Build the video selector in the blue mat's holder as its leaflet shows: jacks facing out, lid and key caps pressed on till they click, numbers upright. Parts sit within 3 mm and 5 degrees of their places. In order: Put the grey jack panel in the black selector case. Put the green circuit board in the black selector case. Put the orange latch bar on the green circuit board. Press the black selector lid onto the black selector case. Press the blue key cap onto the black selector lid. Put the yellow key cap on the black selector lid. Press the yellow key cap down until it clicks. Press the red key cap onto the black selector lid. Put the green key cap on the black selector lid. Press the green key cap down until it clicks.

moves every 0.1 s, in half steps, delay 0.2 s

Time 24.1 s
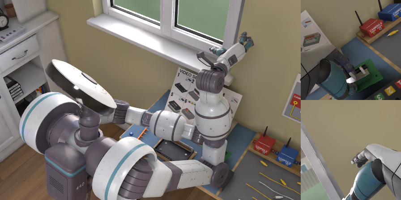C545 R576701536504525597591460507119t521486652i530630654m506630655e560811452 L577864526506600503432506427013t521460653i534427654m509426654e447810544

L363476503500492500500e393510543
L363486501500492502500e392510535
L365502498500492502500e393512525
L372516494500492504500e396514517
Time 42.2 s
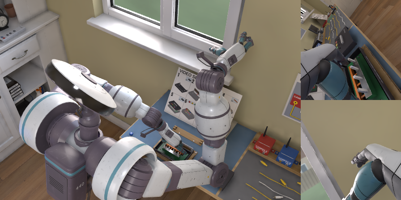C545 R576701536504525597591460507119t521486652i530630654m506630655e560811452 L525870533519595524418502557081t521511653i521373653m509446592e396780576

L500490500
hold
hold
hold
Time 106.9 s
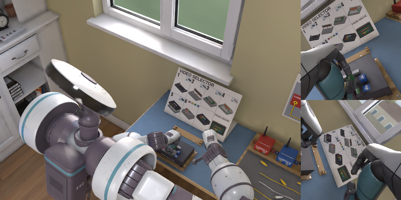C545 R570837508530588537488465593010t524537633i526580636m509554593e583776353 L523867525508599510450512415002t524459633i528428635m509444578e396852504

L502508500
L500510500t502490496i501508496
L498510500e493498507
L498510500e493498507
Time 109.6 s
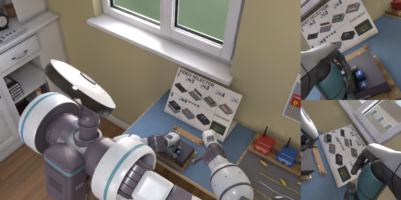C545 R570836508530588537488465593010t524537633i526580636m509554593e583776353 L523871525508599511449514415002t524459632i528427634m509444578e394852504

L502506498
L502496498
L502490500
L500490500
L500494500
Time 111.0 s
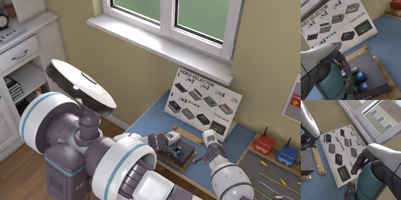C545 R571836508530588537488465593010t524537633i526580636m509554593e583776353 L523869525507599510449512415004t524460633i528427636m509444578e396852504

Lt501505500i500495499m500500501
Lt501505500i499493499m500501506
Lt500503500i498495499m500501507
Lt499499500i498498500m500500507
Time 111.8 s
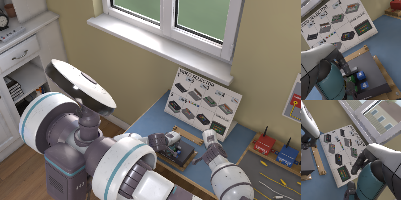C545 R571836508530588537488465593010t524537633i526580636m509554593e583776353 L523869525507599510449512415010t524463633i526420635m509445588e396852504

L496498496
L498496496
L500488500
L503480506
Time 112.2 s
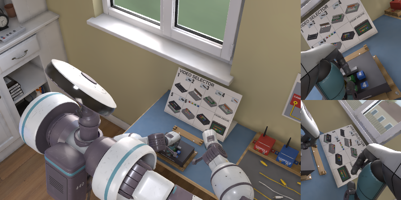C545 R571837508530588537488465593010t524537633i526580636m509554593e583776353 L523869524507599510449512415010t524463633i526420635m509446593e396852503

L508476515500504498500
L514484522502512498500e501488532
L516496524502516498500e494486536
L512508517502512498500
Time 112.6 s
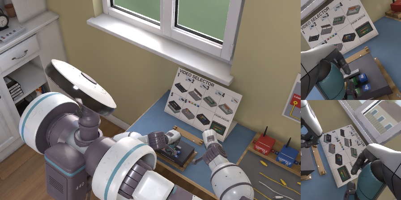C545 R571837508530588537488465593010t524537633i526580636m509554593e583776353 L524865526508599510447513416010t524463633i526420635m509446593e397851506

L507512511500506498500
L502516502
L500514500
L500514498
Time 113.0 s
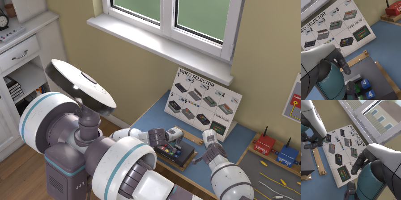C545 R570837508530588537488465593010t524537633i526580636m509554593e583776353 L526867529509599510442514420010t524463633i526420635m509446593e396850509

L500516500t500500501
L498520500
L498520500
L500518502
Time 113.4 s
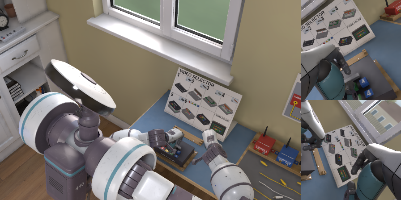C545 R570836508530588537488465593010t524537633i526580636m509554593e583776353 L526868529510599510441514420009t524462631i526420635m509446593e395850509

Lt500503504
Lt501504504
Lt501505505
L500512504t501509505i500498500
L496492504t501513506i499494500
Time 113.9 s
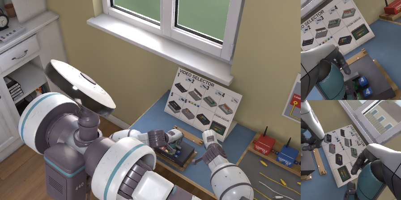C545 R570837508530588537488465593010t524537633i526580636m509554593e583776353 L526868528509599510441513420007t524461631i526420635m509446593e395850508

L487468505502500498500t501517506i499491500e493494511
L462446512505500490500t501521504i499489501e460492516
L437432521510498483500t499513505i498489506e424488518
L413436527514498479500t496505505i497491509e390484512
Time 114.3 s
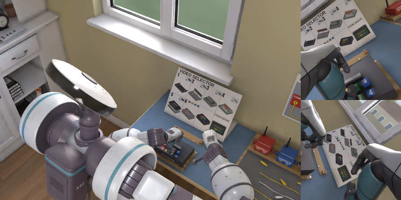C545 R571837508530588537488465593010t524537633i526580636m509554593e583776353 L524863530511599511442515420028t525477637i525411635m509446593e392850510

L406440530514498477500t496499504e376478511
L412448531514500477500e376474509
L423456528512500481500t500499502e389472506
L433460523512500483500t500500501e403470502
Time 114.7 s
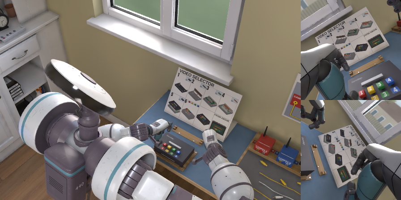C545 R570836508530588537488465593010t524537633i526580636m509554593e583776353 L507850536526595520446531422037t521482642i522402644m509446593e370846513

L442466520510498485500t501501501e417470501
L452474515507498489500e434474499
L464480512505500492500
L481488508
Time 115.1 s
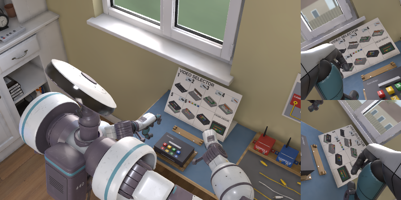C545 R570837508530588537488465593010t524537633i526580636m509554593e583776353 L496843540536590526450541424037t522482643i522402644m509446593e353840514

L492500503502500498500
L500502500
hold
hold
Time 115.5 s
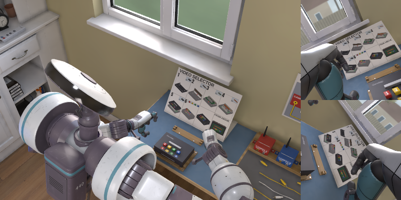C545 R571837508530588537488465593010t524537633i526580636m509554593e583776353 L493841541538589527451544425038t522482643i522402644m509446593e349838514

hold
L500500500
hold
hold
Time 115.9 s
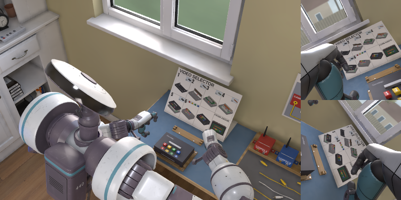C545 R570837508530588537488465593010t524537633i526580636m509554593e583776353 L493841541538589527451544425038t522482643i522402644m509446593e349838514

hold
hold
hold
hold
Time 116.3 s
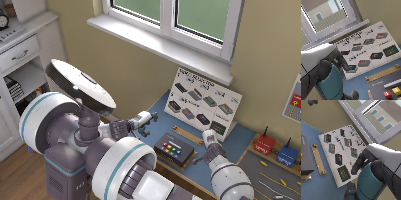C545 R571837508530588537488465593010t524537633i526580636m509554593e583776353 L493841541538589527451544425038t522482643i522402644m509446593e349838514

done
